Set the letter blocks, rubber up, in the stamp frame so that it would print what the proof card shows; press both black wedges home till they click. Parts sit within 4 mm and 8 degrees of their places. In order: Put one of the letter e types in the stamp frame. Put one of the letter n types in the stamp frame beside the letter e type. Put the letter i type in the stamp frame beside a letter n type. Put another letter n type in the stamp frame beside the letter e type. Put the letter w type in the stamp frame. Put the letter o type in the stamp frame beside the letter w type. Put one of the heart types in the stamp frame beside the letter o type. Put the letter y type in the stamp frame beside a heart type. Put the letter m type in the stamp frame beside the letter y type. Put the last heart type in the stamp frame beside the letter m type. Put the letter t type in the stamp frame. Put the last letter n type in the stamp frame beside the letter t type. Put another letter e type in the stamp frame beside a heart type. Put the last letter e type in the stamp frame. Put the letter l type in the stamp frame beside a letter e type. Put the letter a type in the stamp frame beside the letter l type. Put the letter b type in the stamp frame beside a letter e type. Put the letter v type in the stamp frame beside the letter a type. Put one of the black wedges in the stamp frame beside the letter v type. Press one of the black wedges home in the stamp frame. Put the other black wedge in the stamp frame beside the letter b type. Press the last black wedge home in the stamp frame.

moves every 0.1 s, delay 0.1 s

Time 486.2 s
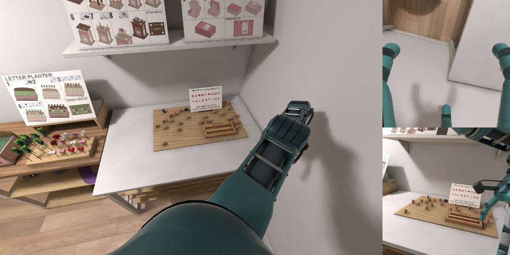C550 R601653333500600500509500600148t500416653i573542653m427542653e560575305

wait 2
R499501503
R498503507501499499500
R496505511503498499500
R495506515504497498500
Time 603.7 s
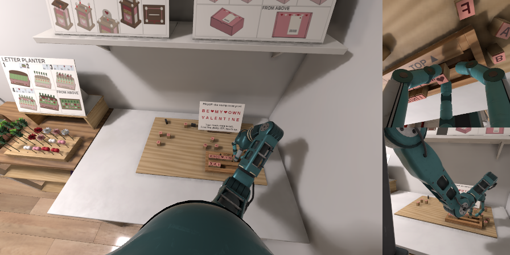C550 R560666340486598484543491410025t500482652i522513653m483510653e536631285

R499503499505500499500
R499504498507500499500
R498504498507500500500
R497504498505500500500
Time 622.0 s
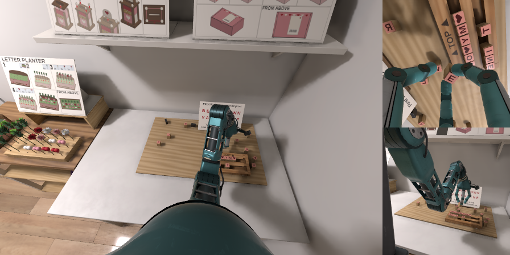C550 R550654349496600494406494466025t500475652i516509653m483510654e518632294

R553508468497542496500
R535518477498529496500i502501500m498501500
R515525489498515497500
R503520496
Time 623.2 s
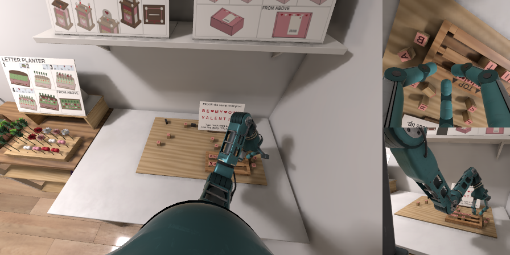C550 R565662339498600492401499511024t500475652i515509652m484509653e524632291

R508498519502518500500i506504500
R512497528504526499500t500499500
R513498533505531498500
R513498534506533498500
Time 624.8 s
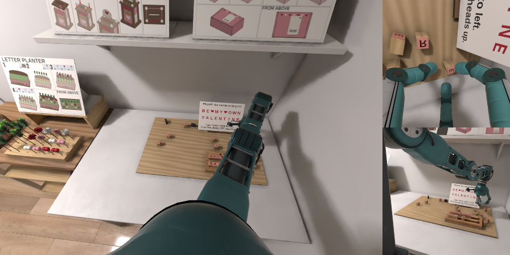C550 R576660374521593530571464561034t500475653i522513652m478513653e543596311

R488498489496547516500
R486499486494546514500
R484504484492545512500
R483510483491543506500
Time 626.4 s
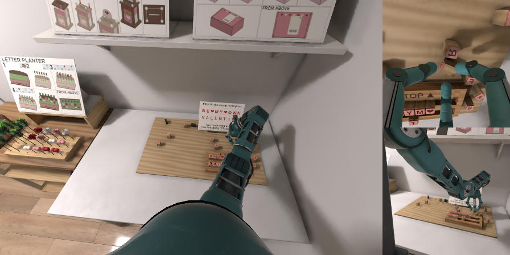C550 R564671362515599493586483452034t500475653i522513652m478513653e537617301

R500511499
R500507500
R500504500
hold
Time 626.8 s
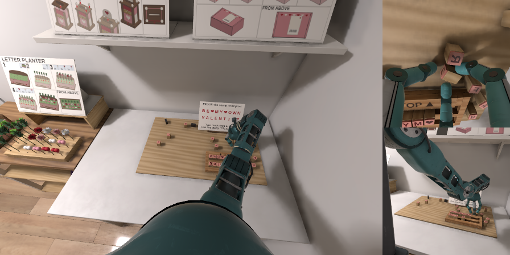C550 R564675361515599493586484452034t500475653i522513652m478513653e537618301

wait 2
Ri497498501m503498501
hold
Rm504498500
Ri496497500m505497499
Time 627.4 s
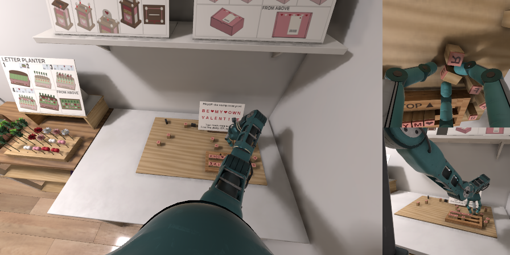C550 R564675361515599493586484452029t500474653i519511653m481511653e537618300

Ri496498499
hold
Ri496498499
Ri495497498m504498498
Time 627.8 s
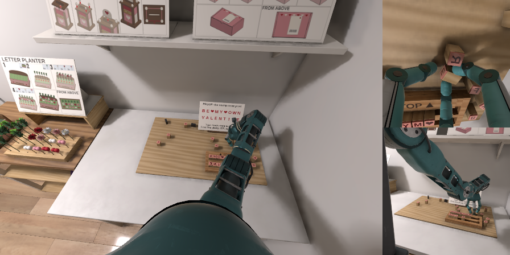C550 R564675361515599493586484452026t500474653i517510653m483510653e537618300

Ri494496498m505497498
Ri493496497m505497497
Rm506496497
Rm507496497
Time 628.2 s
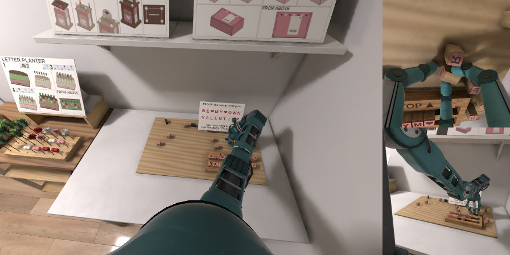C550 R564675361515599493586484452025t500475653i516509653m484509653e537618300

R500498500
R500491500
R499481501
R496469506501497500500
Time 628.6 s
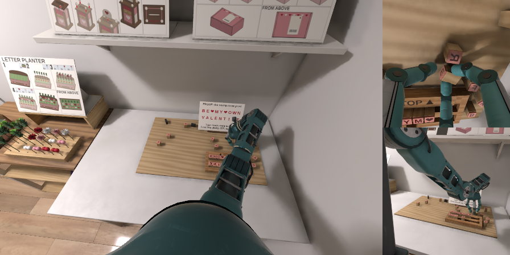C550 R564671362515599493586484452025t500475653i516509653m484509653e537618301

R491460515502492498500
R482458527505485494500
R474460536507479489500
R469465542508474484500
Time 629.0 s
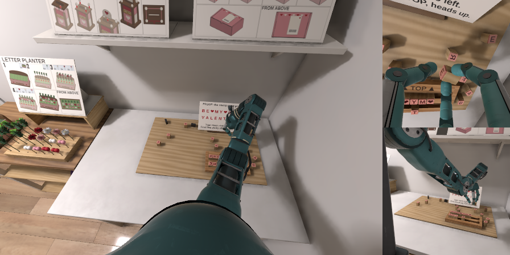C550 R557653372524597504593478469025t500475653i516509653m484509653e532612307

R466469543508470480500
R464472542507466475500
R464475539507463472500
R465478534505462470500
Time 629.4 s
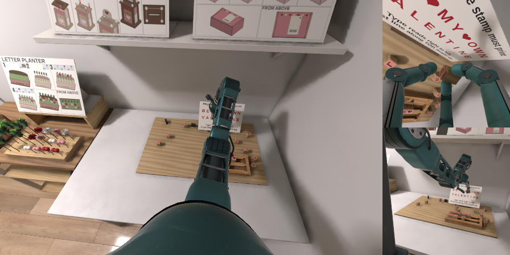C550 R542639393549579537580443516025t500474653i516509653m484509653e518609315

R467481528501462468500
R468483523498461468500
R469485519495462468500
R470487515493463467500
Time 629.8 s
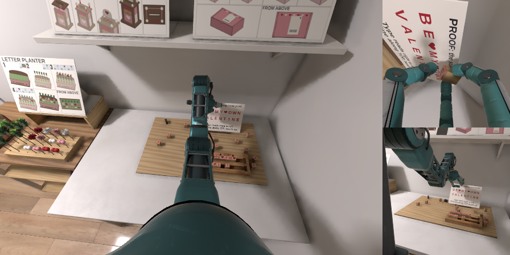C550 R530632403553559562534419548025t500474653i516509653m484509653e504611315

R470490513492464466500
R471493510491466465500
R471494508490467463500
R472498506489469462500
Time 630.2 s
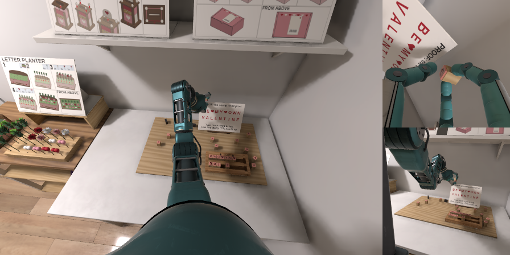C550 R515628408540542582454432557025t500474653i516509653m484509653e493616311

R473502504488471461500
R474505502488472460500
R475508501488473459500
R476512500489475458500
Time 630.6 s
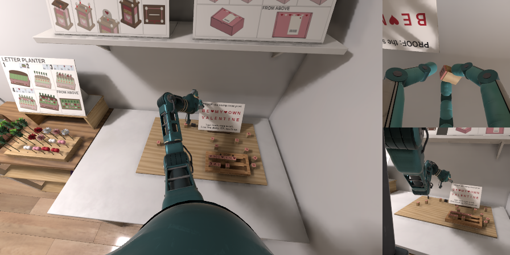C550 R505630410529538588411477539025t500474653i516509653m484509653e487623304

R476514499489476458500
R476517498490476457500
R476519497490477457500
R476522495491477457500
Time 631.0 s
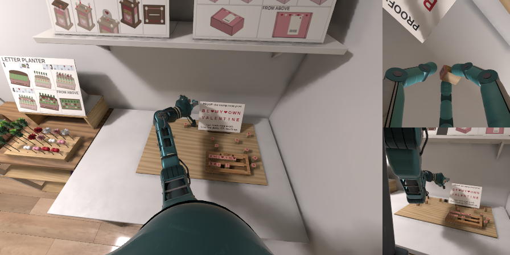C550 R494637409521537591409541504025t500474653i516509653m484509653e485631295

R477523495492477457500
R477528494492476457500
R476532494491476458500
R477539494491478460500
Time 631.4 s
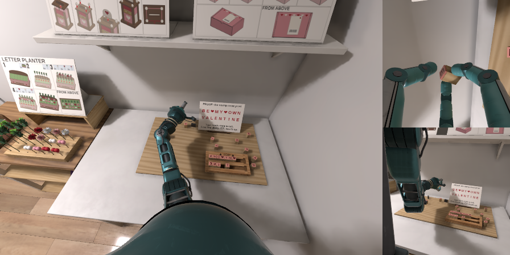C550 R483649407513539591457585470025t500474653i516509653m484509653e488638286

R480543494492480465500
R488543496494487478500
R496536498497494491500
R499523500
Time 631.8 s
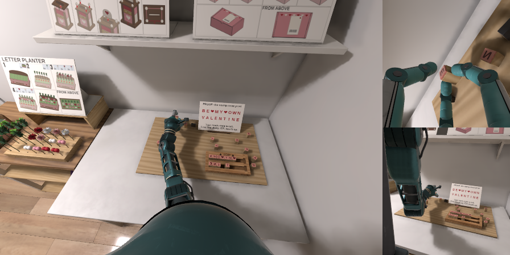C550 R477666405510543590496590457025t500474653i516509653m484509653e489639285

R500513500500500501500
R500505500
hold
hold
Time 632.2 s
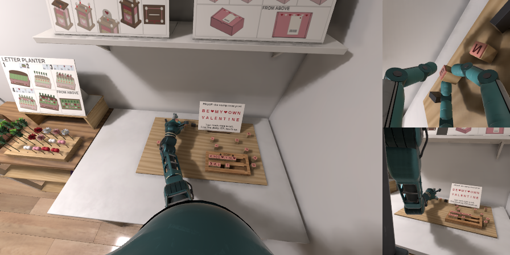C550 R477670405510543590496590457025t500474653i516509653m484509653e489638286

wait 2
R501501501
R501503501
R500504500501500500500
R500505500
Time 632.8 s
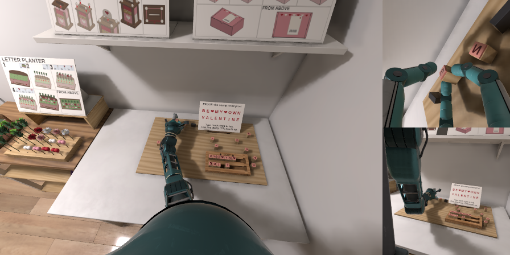C550 R478671405510543590496590457025t500474653i516509653m484509653e488638287

R500504500
hold
hold
hold
Ri503502500m497502500
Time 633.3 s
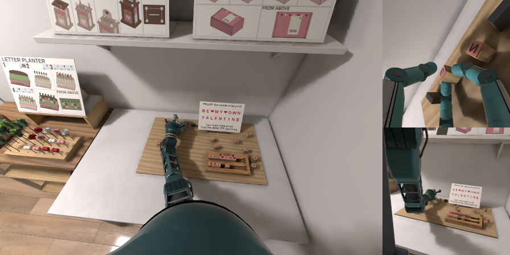C550 R478672405510542590496591458025t500474653i516509653m484509653e488637288

hold
hold
Ri503502499m497502499
Ri503502500m497502500
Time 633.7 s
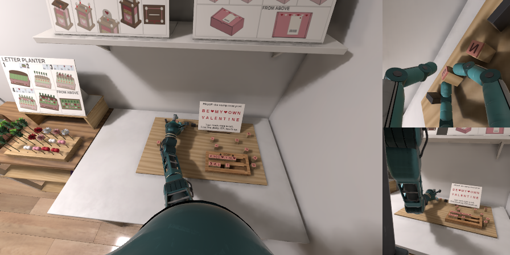C550 R477672405510543590496591458031t500474653i520511652m480511652e488637288

hold
hold
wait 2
R500492500
R500483500500501501500
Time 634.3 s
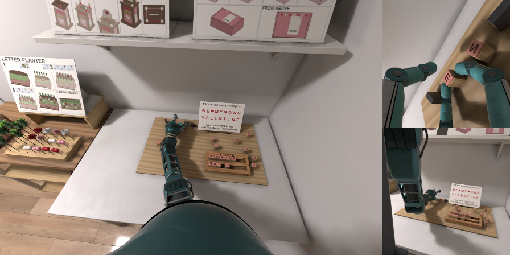C550 R478671405510543590496591458033t500474653i521512653m478512653e489638287

R501473500501505503500
R503467501502510505500
R506472501500517513500
R507481501498522521500
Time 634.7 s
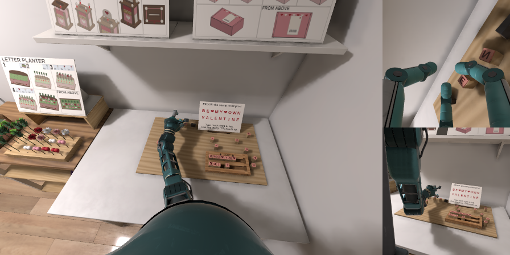C550 R479659406518543588480590461033t500474653i521512653m478512653e486638286

R509490501494526527500
R510495500490528531500
R510497498488529534500
R510498497487528536500
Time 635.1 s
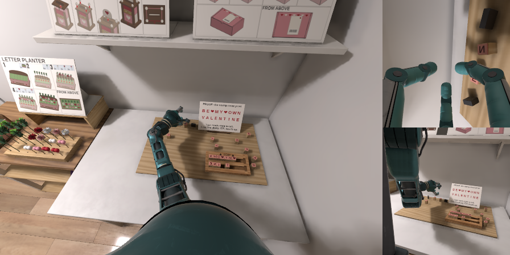C550 R483656405527560575436570467034t500474653i521512653m478512653e480629296

R512499496487528537500
R513500496488527537500
R513501495490528537500
R513503494493528536500
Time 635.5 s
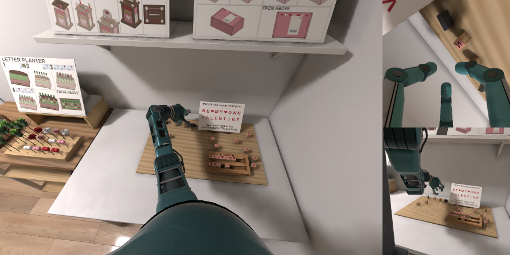C550 R488657402510585552401513499034t500474653i522512653m478512653e483617309

R512507495497528533500
R511511495499526527500
R507511497500516516500
R502509499500506505500
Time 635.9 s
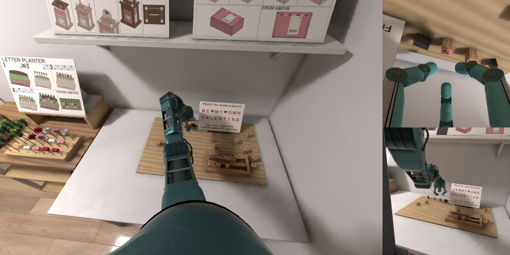C550 R492661400494586550409475533034t500474653i522512653m478512653e490614312

R500506500
hold
hold
hold
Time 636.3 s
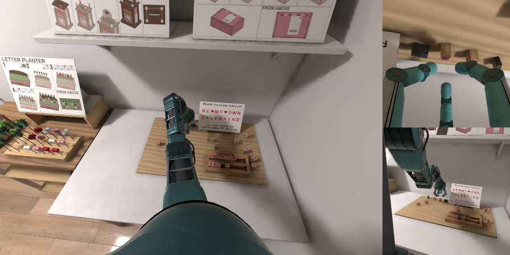C550 R492662400495587550409475534034t500474653i522512653m478512653e490613313

R500507504
R499514508500499500500
R499516507
R500514505
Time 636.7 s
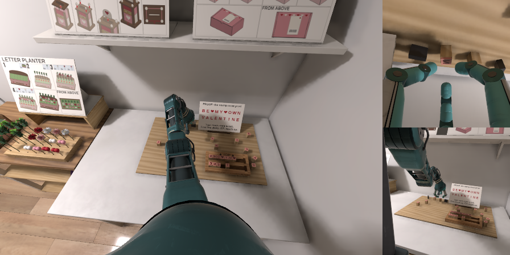C550 R492668403494587549409475533034t500474653i522512653m478512653e490610315

R500511502
R500507501
hold
hold
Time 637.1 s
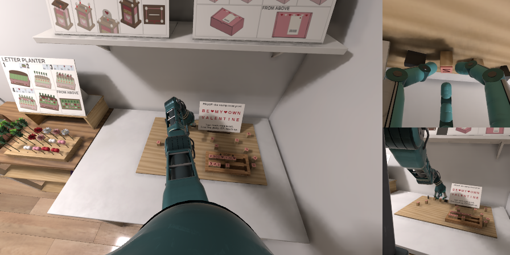C550 R492670403494587550409475533034t500474653i522512653m478512653e490608316

hold
Rt500505500i496498500
hold
Rt500506500
Rt500504500i496498500
hold
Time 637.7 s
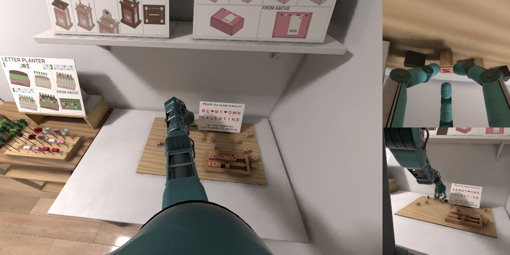C550 R492670403494587550409475533027t500480653i518510653m478512653e490608316

Rt500503499i496498499
Rt500504498i495497498
Rt500505498i493496497
Rt500506497
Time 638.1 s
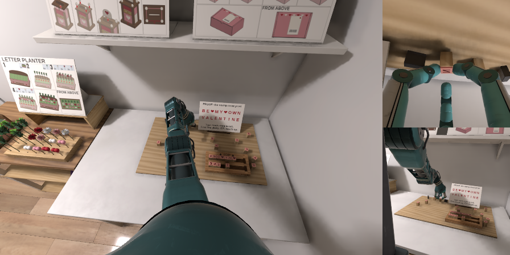C550 R492670403494587550409475533025t500482653i517510653m478512653e490608316

hold
Rt500506497
hold
R500499500
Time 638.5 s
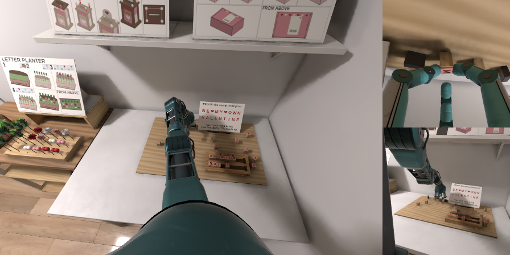C550 R492670403494587550409475533025t500482652i517510653m478512653e490608316

R500492500
R501482499499500500500
R506469493495495498500
R514462486489489495500
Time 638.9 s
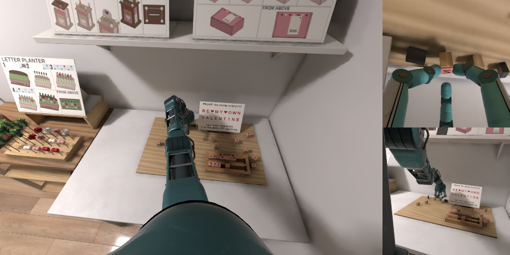C550 R492665403494587548409476533025t500482652i517510653m478512653e490609315

R525465474484482494500
R534473465481477495500
R540482458481474497500
R543488455483472499500
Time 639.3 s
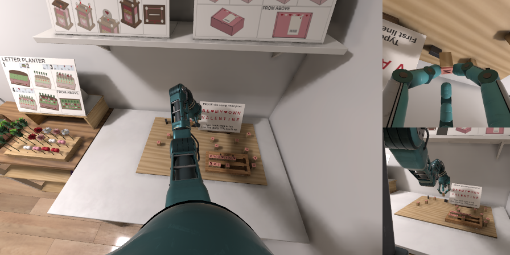C550 R506651388490597521401488505025t500483652i517510653m478513653e498613314

R544493454487471501500
R544495453491471503500
R543497452494471505500
R542499452497471506500
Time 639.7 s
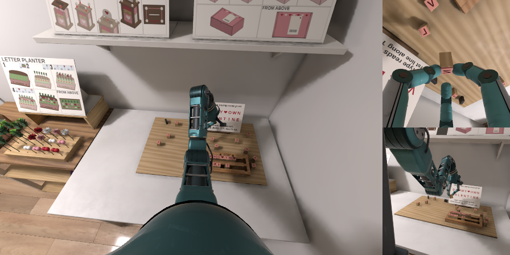C550 R522649369482598503406484470025t500483652i517510653m478513653e511624305

R542502452501472506500
R541503451505472508500
R539505450508475510500
R537508451510478511500
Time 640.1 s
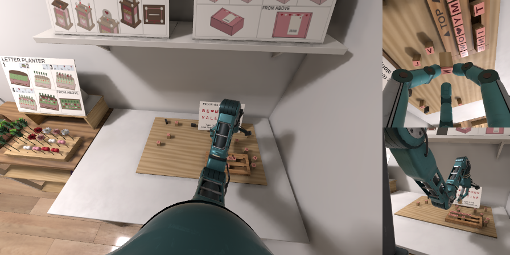C550 R541650346471596498432477431025t500483652i517510653m478513653e524634289

R532513455512484513500
R526516460513490515500
R514522475509495512500
R503526489504499507500
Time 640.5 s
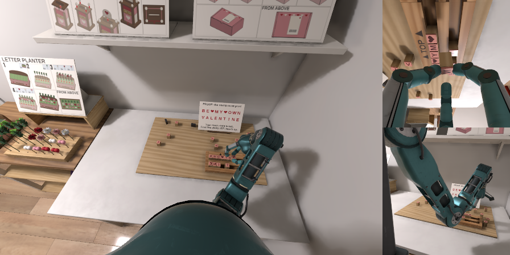C550 R552656330453588507449480416025t500483652i517510653m478513653e531640273

R497521498
R497513500
R499506500
R500502500
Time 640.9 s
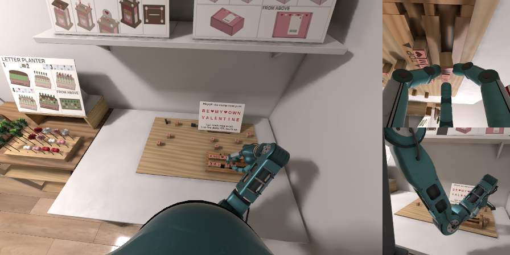C550 R551663329451587508449479416025t500483652i517510653m478513653e529642269

hold
hold
hold
R499502500499500500500
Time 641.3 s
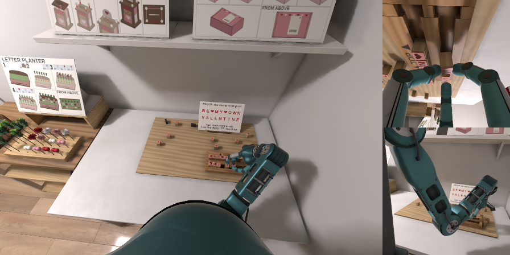C550 R551663329451587508449479417025t500483652i517510653m478513653e529642269

R498503501497500501500
R499503501
R500503500499500500500
R500503499499500500500
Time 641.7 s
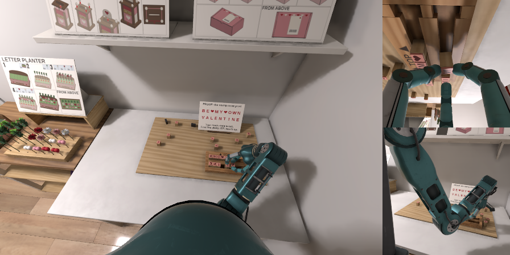C550 R551664329451587505449476417025t500483652i517510653m478513653e529642270

R499502499498500500500
R499502502495500500500
R499504504493500500500
R498504504493500501500
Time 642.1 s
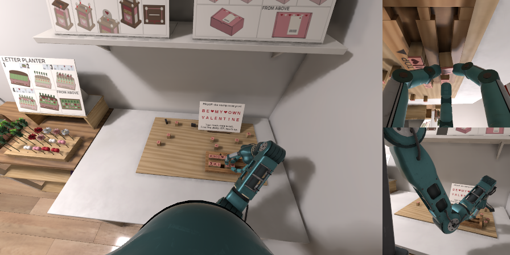C550 R550666329450587500449471419025t500483652i517510653m478513653e530641273

R497503503494500501500
R496501501
R495500500
R494500500
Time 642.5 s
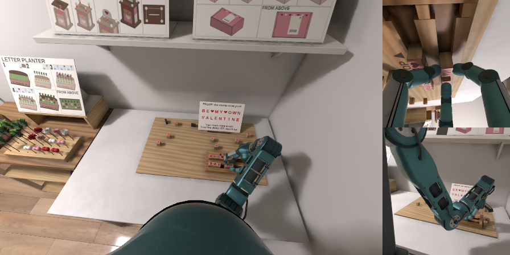C550 R549666330450586495450466421025t500483652i517510653m478513653e530640274

R494501501
R494500501
R494500501
R495500500
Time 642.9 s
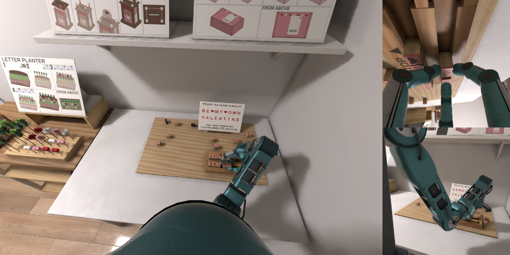C550 R546667330450586495450466421025t500483652i517510653m478513653e528641274

R495500500
R494500500
R495500501
hold
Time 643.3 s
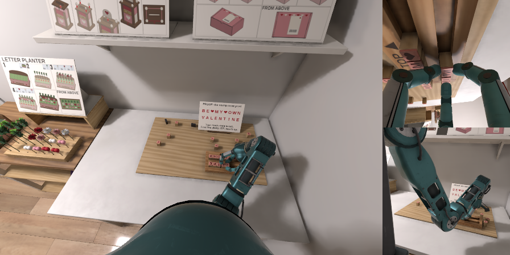C550 R544667330450586495450466421025t500483652i517510653m478513653e527641274

hold
Rt500498500i502501500
Rt500496500i503502500
Rt500495500i504502500
hold
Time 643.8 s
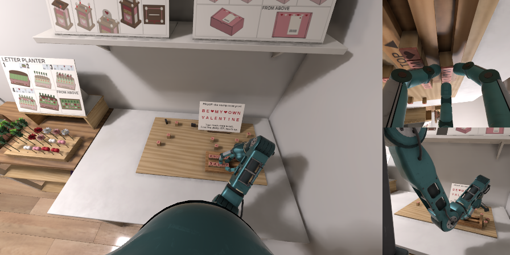C550 R544667331450586495450466421028t500480652i519511653m478513653e527641274

Rt500499500i501500500
Rt500501500i500500499
hold
hold
Rt500500501
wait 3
R500491500
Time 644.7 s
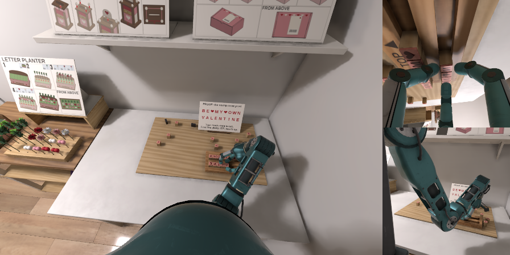C550 R544667331450586495450466421030t500478653i520512652m478513653e527641274

R498482503500499498500
R487480518501494490500
R473484533502489482500
R464489543503487481500
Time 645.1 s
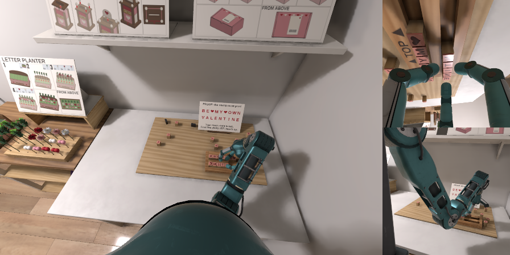C550 R538660338463592493452474416030t500478653i520512652m478513653e523639280

R460492547504488483500
R460495547504489485500
R460496546504490488500
R459497545505491490500
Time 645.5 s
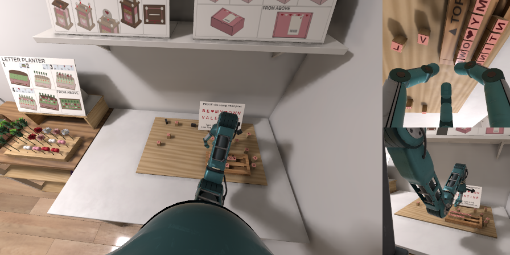C550 R524657355484598493462487409030t500478653i520512652m478513653e512635292

R459498545505491492500
R458499545506492493500
R458500544506493494500
R458501543507493495500
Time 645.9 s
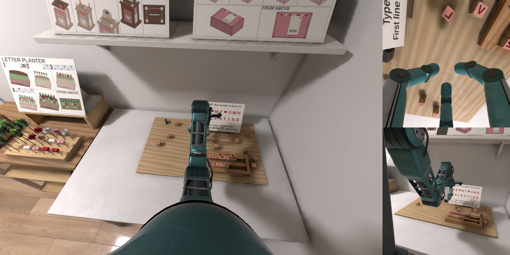C550 R504657377497600499474498403030t500478653i520512652m478513653e502628301

R459501543509493496500
R459502543510493497500
R459503542511493498500
R462506539513493499500
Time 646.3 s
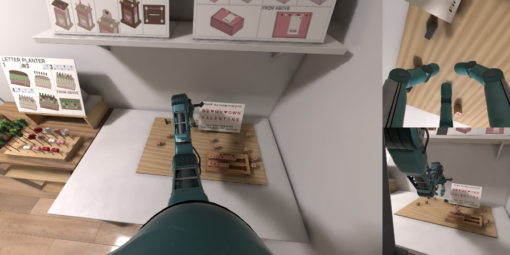C550 R489657394502599510484510402030t500478653i520512652m478513653e492619309

R468509532513494499500
R482511519508496500500
R494511507
R502507501
